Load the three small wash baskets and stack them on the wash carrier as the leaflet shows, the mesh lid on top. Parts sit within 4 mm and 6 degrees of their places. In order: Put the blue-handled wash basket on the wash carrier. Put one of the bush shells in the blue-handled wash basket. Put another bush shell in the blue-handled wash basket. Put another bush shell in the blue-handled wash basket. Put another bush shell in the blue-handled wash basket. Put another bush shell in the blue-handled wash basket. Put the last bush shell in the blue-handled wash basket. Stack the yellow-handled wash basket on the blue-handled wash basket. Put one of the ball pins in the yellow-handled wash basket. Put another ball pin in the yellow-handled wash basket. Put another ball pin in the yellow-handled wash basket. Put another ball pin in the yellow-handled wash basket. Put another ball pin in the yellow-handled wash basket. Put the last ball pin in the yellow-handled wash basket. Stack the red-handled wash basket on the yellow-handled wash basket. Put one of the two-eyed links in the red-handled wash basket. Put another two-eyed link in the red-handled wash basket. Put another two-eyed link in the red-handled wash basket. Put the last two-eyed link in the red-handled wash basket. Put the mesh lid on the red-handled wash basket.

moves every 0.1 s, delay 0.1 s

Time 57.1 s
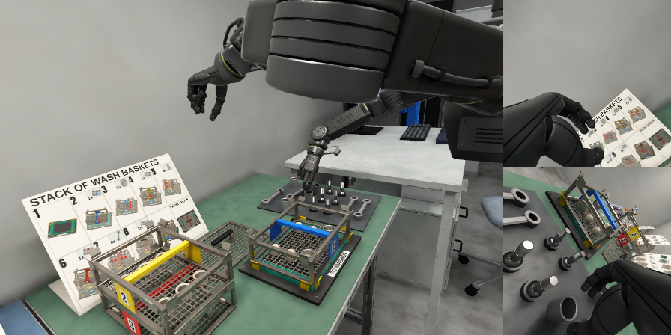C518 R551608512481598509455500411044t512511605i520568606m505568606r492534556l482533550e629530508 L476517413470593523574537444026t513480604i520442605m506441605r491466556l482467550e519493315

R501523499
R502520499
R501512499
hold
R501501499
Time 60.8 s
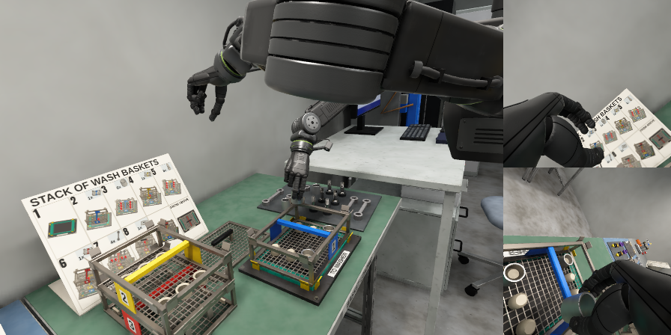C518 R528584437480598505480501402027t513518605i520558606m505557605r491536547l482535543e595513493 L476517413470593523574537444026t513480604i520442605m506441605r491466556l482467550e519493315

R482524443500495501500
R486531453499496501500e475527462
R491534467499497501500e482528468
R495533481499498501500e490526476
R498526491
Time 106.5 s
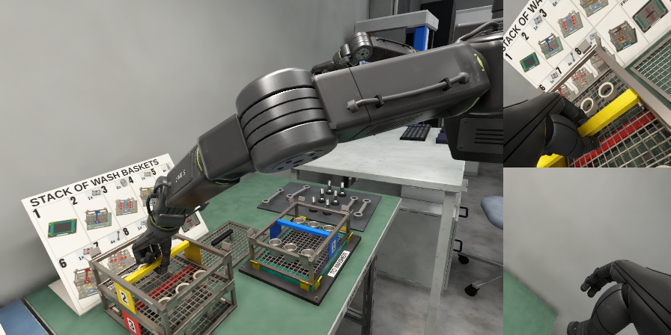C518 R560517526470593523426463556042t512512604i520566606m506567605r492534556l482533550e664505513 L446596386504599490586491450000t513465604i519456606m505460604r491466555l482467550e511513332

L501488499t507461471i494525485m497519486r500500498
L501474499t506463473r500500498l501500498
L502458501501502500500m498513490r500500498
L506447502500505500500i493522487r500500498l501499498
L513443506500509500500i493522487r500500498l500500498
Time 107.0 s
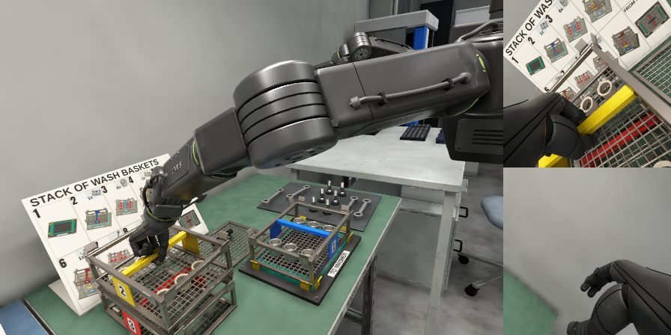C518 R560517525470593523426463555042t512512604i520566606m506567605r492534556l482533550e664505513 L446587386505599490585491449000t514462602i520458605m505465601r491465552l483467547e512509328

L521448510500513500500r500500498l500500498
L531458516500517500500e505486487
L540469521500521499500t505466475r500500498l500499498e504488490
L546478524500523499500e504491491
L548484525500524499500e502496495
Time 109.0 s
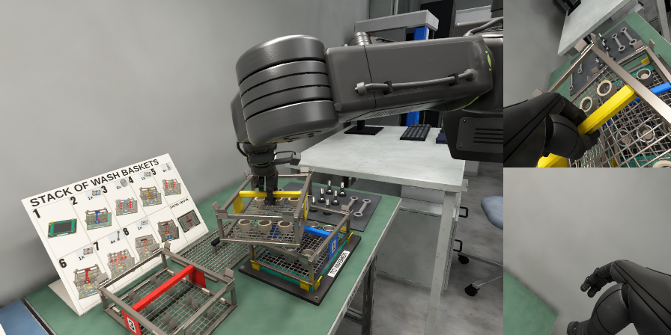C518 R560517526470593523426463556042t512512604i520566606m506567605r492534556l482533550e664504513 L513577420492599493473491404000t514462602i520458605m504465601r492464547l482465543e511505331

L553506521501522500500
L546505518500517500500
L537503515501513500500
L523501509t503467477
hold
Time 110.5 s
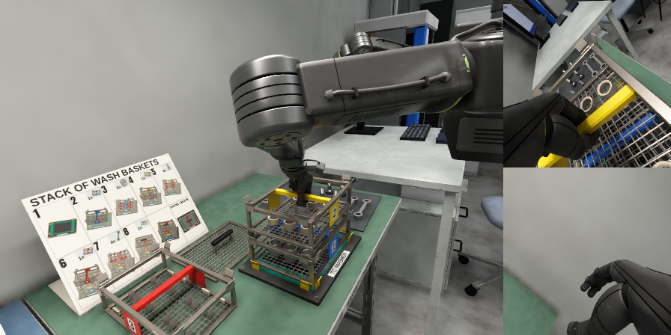C518 R560517526470593523426463556042t512512604i520566606m506567605r492534556l482533550e664505513 L530585428487599498449492414000t514462602i520458605m504465601r492464547l482465543e509509343

L501517499
L501513499
L502507499
hold
hold
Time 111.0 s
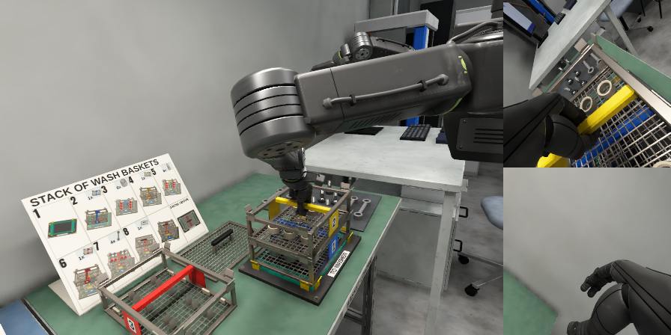C518 R561517526470593523426462556042t512512604i520566606m506567605r492534556l482533550e664504513 L530590428487599498449492414000t514462602i520458605m504465601r492463547l482465543e509512344

L501501498500500500500t502467477i493522486
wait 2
Rt500505500i500494500m499495500 L501504498t500482491i496512495m499506496
Lt501500500i500500501m500501500
Rt500505500i500494500m500495500 Lt500501500i500499500m500499500
Rt500504500i500495500m500495500 Lt500501500i498499499m500498500
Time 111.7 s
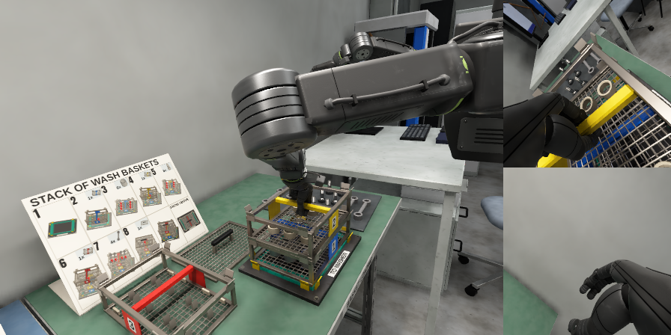C518 R561517526470593523426462556033t513516604i520561606m505562605r492534556l482533550e664505513 L530590428487599499449492414000t514464603i522456606m505465601r492463547l482465543e509512344

Rt500504500m500495500 Lt499501500i499498500m500497500
Rt500504500 L500502497t499501500i499499499m500496501
Rt500504499i499496499m500497499 Lt499510501i499491498m501486503r500502503l500500502
Rt501516496i499491498m500492497r500500498l500500498 Lt498518501i500484498m501482504r500503504l500501503
Rt500503499i499498499m500498499r500500499l501500500 Lt498518501i499485497m501482504r500502508l500501505
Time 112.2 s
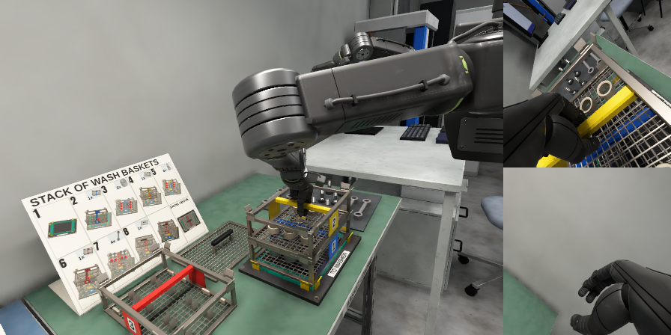C518 R561517526470593523426463556018t513524604i520554605m505555604r492534555l482533550e664505513 L530590428487599499449492414009t513473604i520449605m505453603r492465548l482466544e509512344

Rt500498501i500503501m500501501r500500501 Lt499508501i500491500m500489502r500501508
Rm500504502r500500501l500500501 Lt500500501i500498501m500494501
Li500501501r500500507l500500501
R500504497500498500500i500501500 L500498498t500498500r500500507l500500501
R500512492500494499500 L500486498r499499507l501501502e499489499
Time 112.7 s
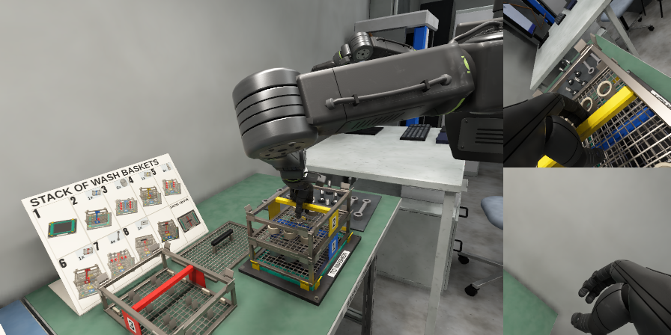C518 R561517526470593522426462555021t513522604i520557606m505556605r492534556l482533550e664505513 L530590428487599499449492414026t513480605i520441605m505442605r492467556l481466548e509512344

R500522487500489498500 L500470498
R501530483500483498500 L501453499r500499499
R503534481501480497500 L501442498500497500500r500500499
R503535480501477497500 L500438497502491499500r500500498
R503535480501476496500 L497439495504485497500r500500498
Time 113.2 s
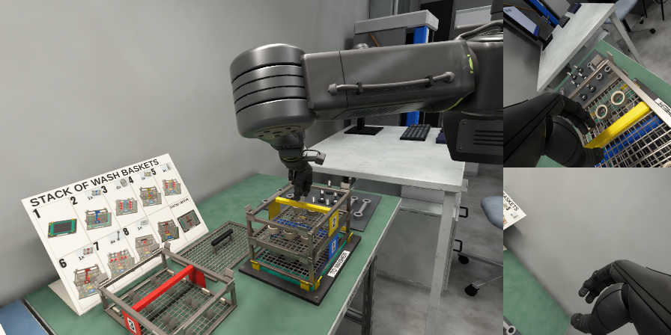C518 R561528520469594517415465539022t513522605i520557606m505556605r492534556l482533550e668507512 L530575428487599499451492413026t512480605i520441605m505442605r491466559l482467550e509506341

R501534481501476496500 L493444494506481496500e507480473
R501532482502476496500 L489450492507479496500r500500498
R500530483503476496500 L487456491507478497500r500500498
R501529484503476496500 L484460490507478497500
R501528484503477496500 L482463490508478498500
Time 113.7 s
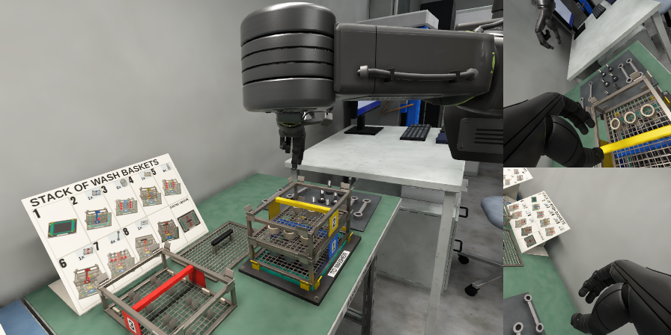C518 R561542513470595510405470507022t513522605i520557606m505556605r492534556l482533550e671509511 L526553425491599504476502403026t512480605i520441605m505442605r491466557l482467550e512498329

R501528484503477495500 L480467490508478498500
R501528484504477495500 L478470490508478498500
R501527484504476496500 L476472490508478498500
R501527485504476496500 L474474490508478499500
R500527484504476497500 L473476491508478500500
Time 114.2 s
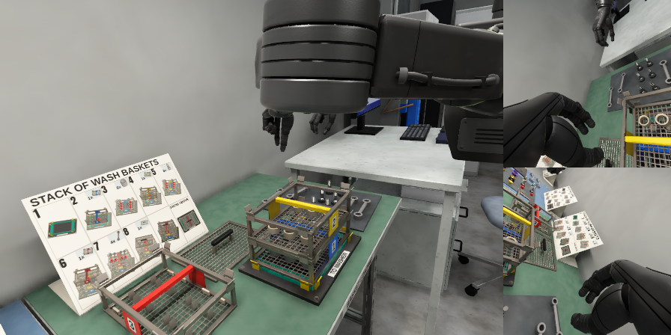C518 R562554506474596505407476473022t513522605i520557606m505556605r492534556l482533550e669512512 L517539421491599513508514401026t512480605i520441605m505442605r491466556l482467550e517497319

R501527485505476496500 L472477492508478500500
R501527484505476497500 L470479492508478500500
R501527485505476497500e482508503 L469480493508478500500
R501527484505477497500e481509502 L467481493507477501500e503496496
R501528485505477497500 L466481494507477501500
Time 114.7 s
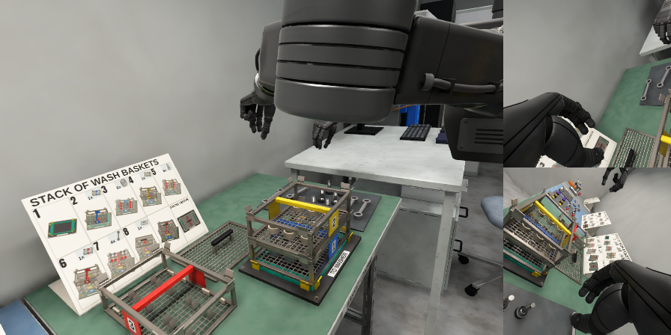C518 R562566500477597503421483441022t513522605i520557606m505556605r492534556l482533550e663516512 L504530418486597521539525411026t512480605i520441605m505442605r491466556l482467550e520497313

R501528484505477497500 L464481494507477502500
R501529484505476498500 L463480494507478502500
R501530483505476498500 L461479493506478503500
R502531483505476498500 L460479493505479503500
R502532482505476499500 L462480493504481503500
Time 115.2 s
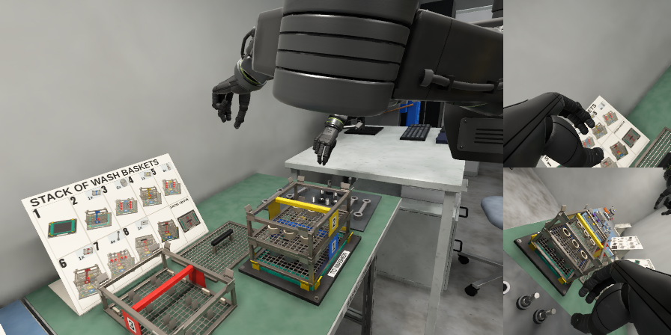C518 R562579493480598503448491415022t513522605i520557606m505556605r492534556l482533550e653523512 L486521415476594523566534433026t512480605i520441605m505442605r491466556l482467550e520495314

R502534482505477499500 L467483493503485503500
R502535481505477499500 L477487495502490502500
R502536481505478499500e476516495 L488493496
R502534482504480500500e478514495
R502530485503484500500
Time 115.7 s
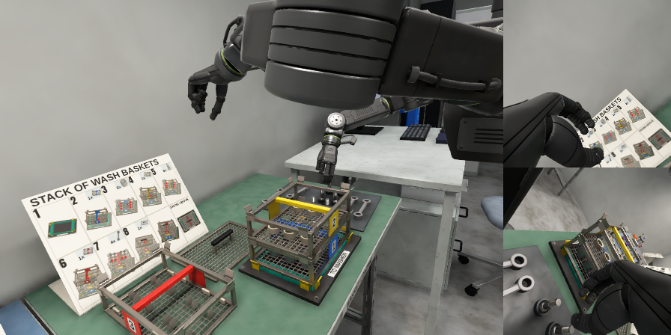C518 R562594485480598503478498402022t513522605i520557606m505556605r492534556l482533550e644530511 L477517413470593522574537444026t512480605i520441605m505442605r491466556l482467550e519494315

R502522489502489501500
hold
R501504498
hold
hold
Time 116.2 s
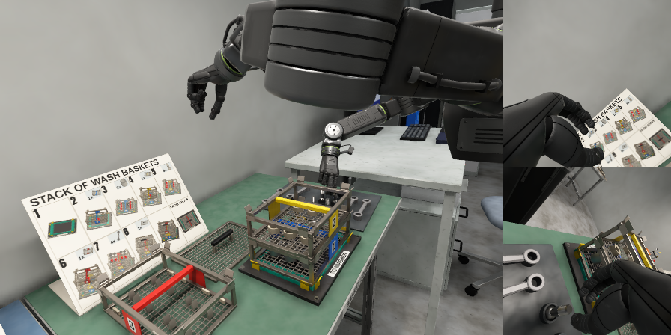C518 R563600483479598502488500401022t513522605i520557606m505556605r492534556l482533550e642532509 L477517413470593522574537444026t512480605i520441605m505442605r491466556l482467550e519494315

R500506500
R499513500500500499500
R499520500
R499522499
R500521499
R501518499
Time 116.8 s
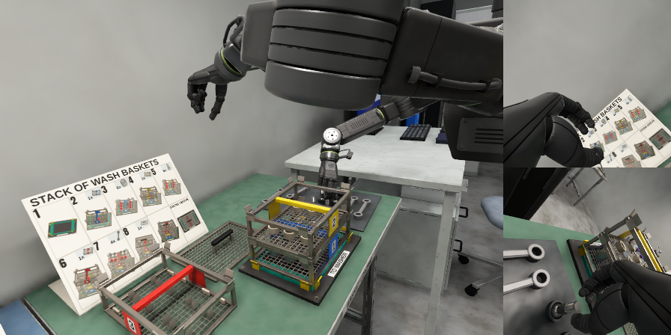C518 R562607483480598502488500401022t513522605i520557606m505556605r492534556l482533550e639536508 L476517413470593522574537444026t512480605i520441605m505442605r491466556l482467550e519494315

R501511500
hold
hold
hold
Rt500503500i500496500m500497500
Rt500506500i500494500m500495500
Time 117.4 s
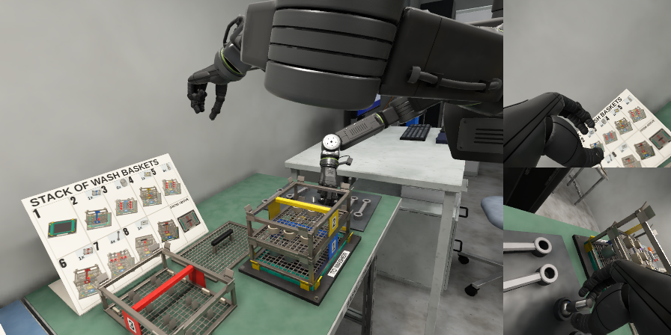C518 R562610483480598502488500401022t513522605i520557606m505556605r492534556l482533550e639538507 L477517413470593522574537444026t512480605i520441605m505442605r491466556l482467550e519494315

Ri500494500m500494500
Rt500505500i500494500m500494500
Rt500505500i500494500m500494500
Rt500505500i500494500m500494500
Rt500501499i500498499m500499499
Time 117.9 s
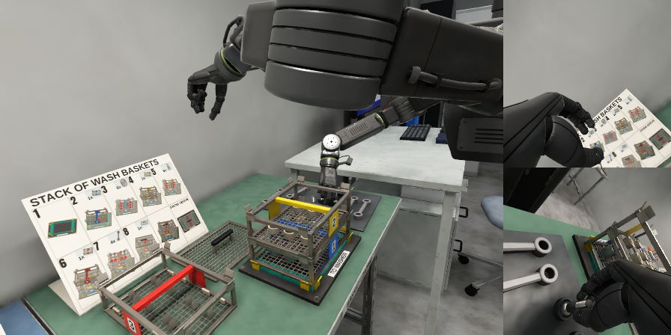C518 R562610483480598502488500401008t513528605i520549606m505549606r492534556l482533550e639538507 L477517413470593522574537444026t512480605i520441605m505442605r491466556l482467550e519494315

Rt500506498i499497498m500498498r500500499l500500499
Rt501511496i499496498m500496497r500500497l501500498
hold
R501497499l501500498
R501486499t501509497i499495498r500500498l501500498
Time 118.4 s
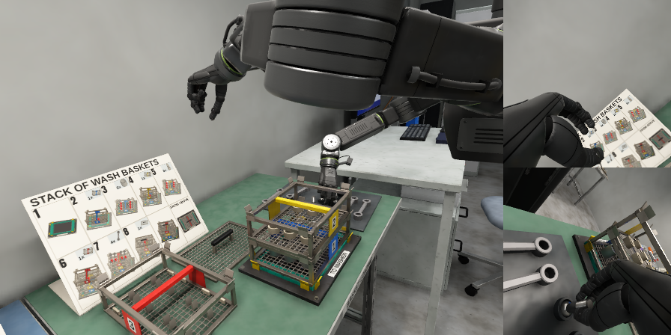C518 R562610483480598502488500401006t513529604i520548606m505548605r492534553l482533548e639538507 L477517413470593522574537444026t512480605i520441605m505442605r491466556l482467550e519494315

R501473500r500500498
R501456500r500500498l500500498e506478510
R501445500
R502436499r500500498l500500498
R501432499
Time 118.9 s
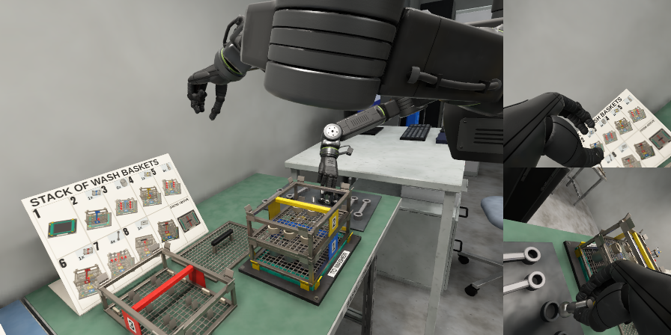C518 R562599483479598503488500401006t513530604i520548605m506548605r492534551l482533546e641532510 L477517413470593522574537444026t512480605i520441605m505442605r491466556l482467550e519495315

R501435499
R500440498r500501498l500501499e502476506
R497451494500500499500e496481504
R493460487e490483503
R484470475499500499500
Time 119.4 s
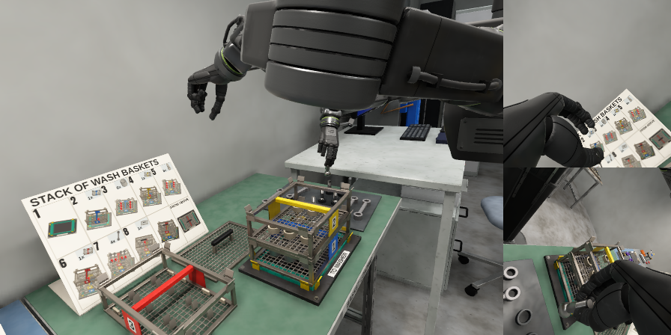C518 R562571482480598503488500401006t513530604i520548605m506548605r492534548l482534544e643520513 L477517413470593522574537444026t512480605i520441605m505442605r491466556l482467550e519494315

R476476463
R467483454r500501499l500501499
R460488449
R454494449e442501485
R451497452500500501500e441500481
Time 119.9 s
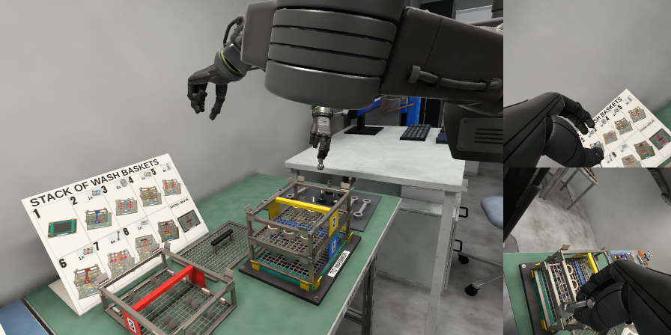C518 R551563468481598502488500401006t513530604i520548605m506548605r492535547l482535543e631519511 L477517413470593522574537444026t512480605i520441605m505442605r491466556l482467550e519494315

R454501458500500502500
R461504466
R474510476
R486517486
R495527494
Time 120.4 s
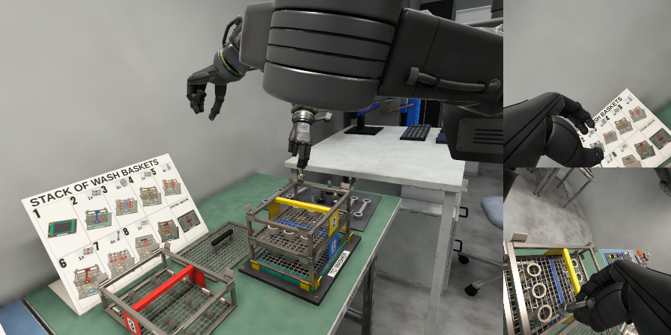C518 R533564451480598502488500401006t513530604i520548605m506548605r492535547l482535543e610520503 L476517413470593522574537444026t512480605i520441605m505442605r491466556l482467550e519494315

R499535498
R501538500e501517495
R502534500
R502522500
hold
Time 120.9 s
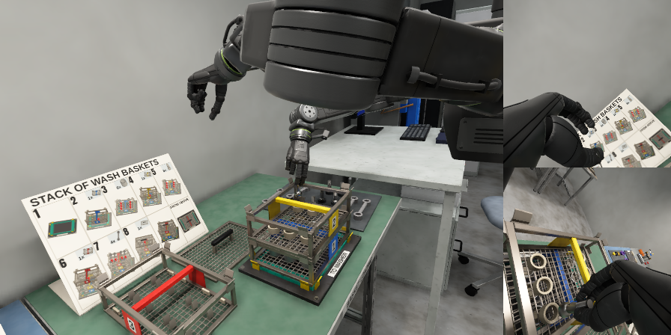C518 R532579449480598502488500401006t513530604i520548605m506548605r492535547l482535543e609527500 L476517413470593522574537444026t512480605i520441605m505442605r491466556l482467550e519494315

hold
hold
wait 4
R501499501
hold
hold
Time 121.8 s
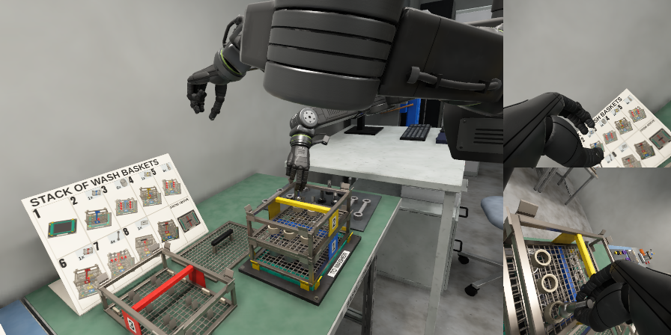C518 R532581449479598502488500401006t513530604i520548605m506548605r492535547l482535543e609528500 L476517413470593522574537444026t512480605i520441605m505442605r491466556l482467550e519494315

hold
R501503500498500501500
R500508500497500501500
R500513500
R501515500498500500500
R502514500
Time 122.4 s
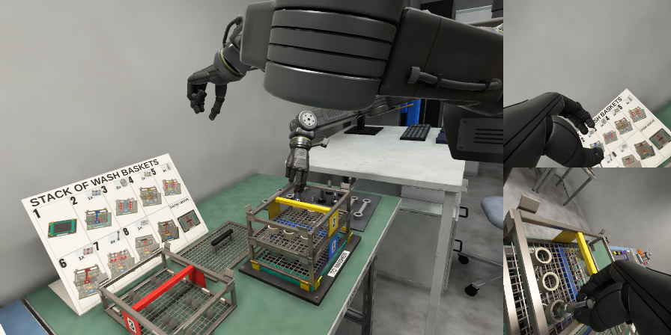C518 R531584449479598500488497401006t513530604i520548605m506548605r492535547l482535543e609531499 L476517413470593522574537444026t512480605i520441605m505442605r491466556l482467550e519494315

R502511500
R502507500
hold
hold
hold
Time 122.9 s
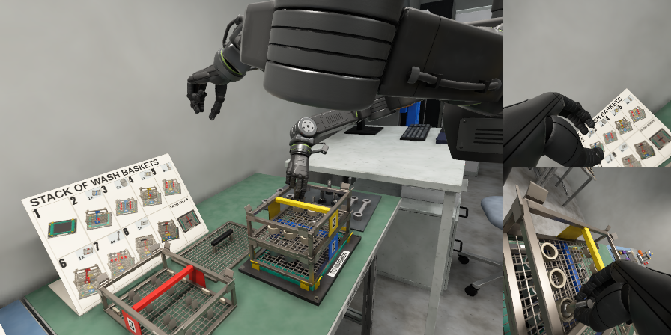C518 R531587449479598499488496401006t513530604i520548605m506548605r492535547l482535543e609532498 L476517413470593522574537444026t512480605i520441605m505442605r491466556l482467550e519494315

Rt502507498i499497499r499501500
Rt501502500i500499500m500499500r500501500
Rt500499500i500501500m500501500r500499500
Rt499499500i500501500m500502500r500499500
Rt499498500i500502500m500502500
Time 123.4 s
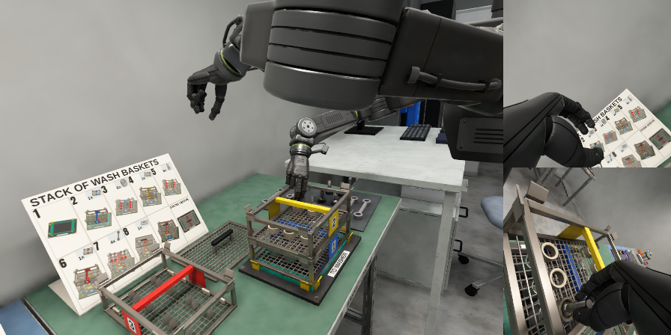C518 R531587449479598499488496401009t513528605i520549606m506550606r492535547l482535543e609533498 L476517413470593522574537444026t512480605i520441605m505442605r491466556l482467550e519494315

Rt500498500i500502500m500503500
Rt500495500i500506500m500506500r500500501l500500501
Rr500498502
Rr500499505l500498504
Rl500499503
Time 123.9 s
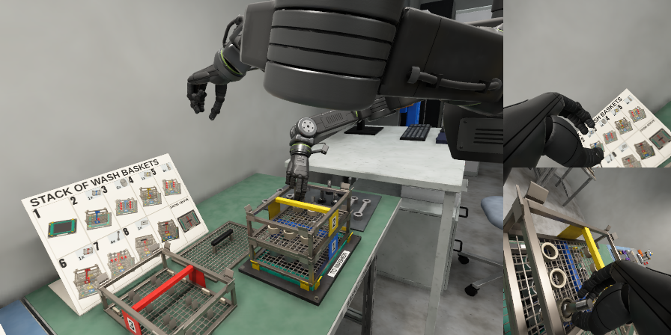C518 R531587449479598499488496401020t513523605i520555606m506556606r492533549l482534544e609532498 L476517413470593522574537444026t512480605i520441605m505442605r491466556l482467550e519494315

R501498500r500500503l501499505
R502488500r500500502
R503476501r500500502l501499502
R507463505l500500501
R511456509500500499500r500500502l500500501e508477513
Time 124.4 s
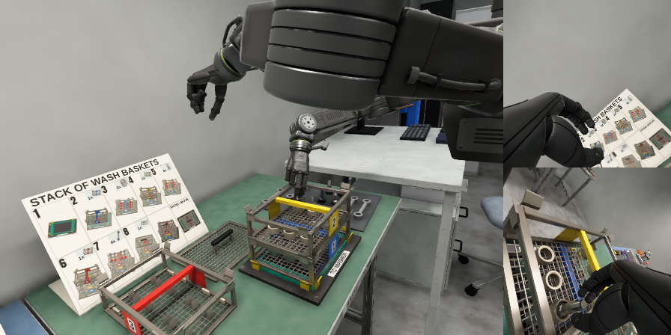C518 R532583449479598499488497401021t513523605i520556606m506556606r492533554l482533549e609531499 L476517413470593522574537444026t512480605i520441605m505442605r491466556l482467550e519494315

R517458516l500500501e515476516
R523466521
R530478529
R536489536499500499500
R541501543
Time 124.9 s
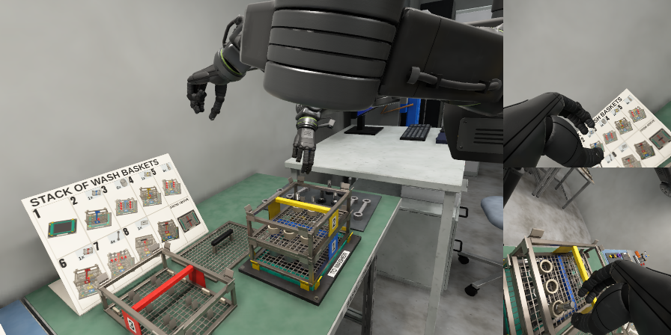C518 R539569458480598499488497401021t513523605i520556606m506556606r492533555l482533550e616523506 L476517413470593522574537444026t512480605i520441605m505442605r491466556l482467550e519494315

R544511547500500499500
R544519548e545502510
R544525548501500499500e543502507
R542528548e540501505
R541531548502500500500
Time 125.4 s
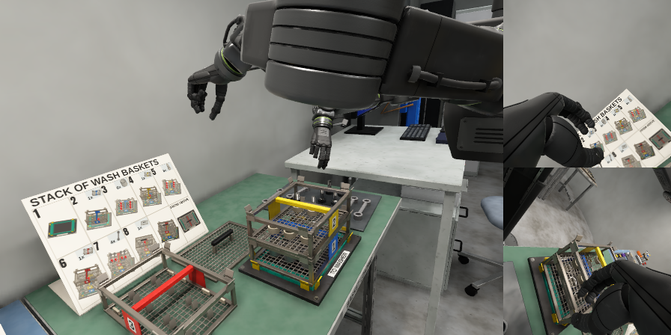C518 R558576479480598499487497401021t513523605i520556606m506556606r492533555l482533550e639523512 L477517413470593522574537444026t512480605i520441605m505442605r491466556l482467550e519494315

R539533547
R537536544502500501500
R532539539502500500500
R527541532502500500500
R519538521502500500500
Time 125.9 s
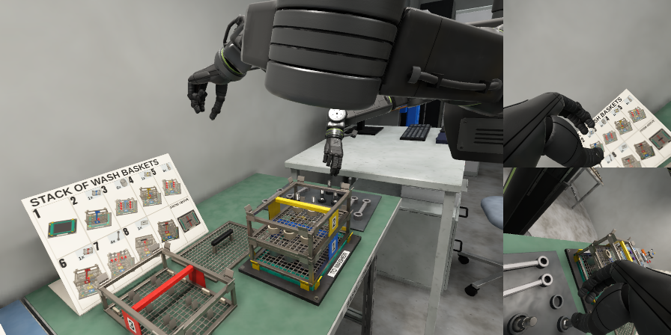C518 R571589496479598501487498401021t513523605i520556606m506556606r492533555l482533550e650526512 L477517413470593522574537444026t512480605i520441605m505442605r491466556l482467550e519495315

R511532511
R505520504
hold
hold
R501500499
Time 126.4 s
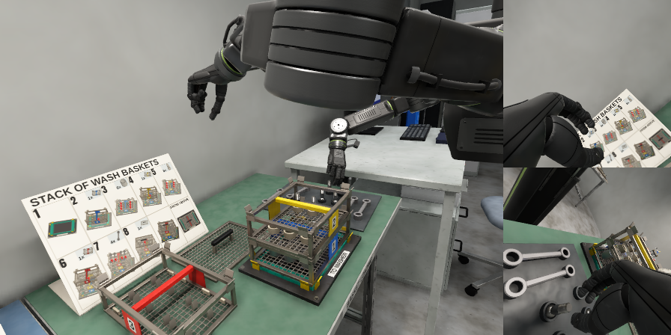C518 R574600501479598502488500401021t513523605i520556606m506556606r492533555l482533550e651530511 L477517413470593522574537444026t512480605i520441605m505442605r491466556l482467550e519495315

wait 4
R500499499
hold
hold
R501500499
hold
hold
R501506499i499501500
R500513498
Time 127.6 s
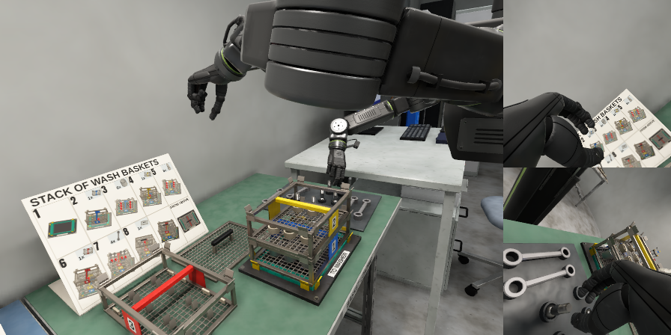C518 R574600501479598502487500401021t513523605i520556606m506556606r492533555l482533550e651530510 L477517413470593522574537444026t512480605i520441605m505442605r491466556l482467550e519495315

R500520498500499500500e490507498
R500522498
R500521499
R501518499
R501512499
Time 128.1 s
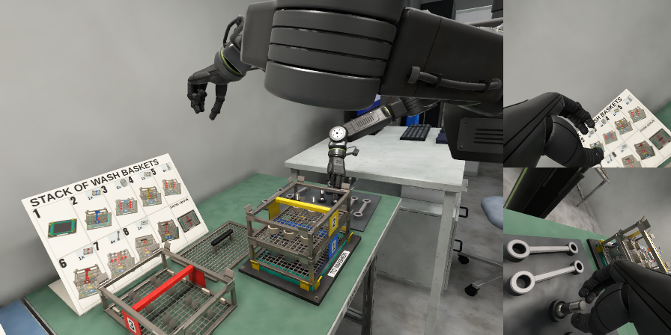C518 R574608500479598502488500401021t513523605i519557606m506556606r492533555l482533550e648533510 L477517413470593522574537444026t512480605i520441605m505442605r491466556l482467550e519494315

hold
hold
hold
Rt500503500i500496500m500496500
Rt500505500i500494500m500494500
Rt500505500
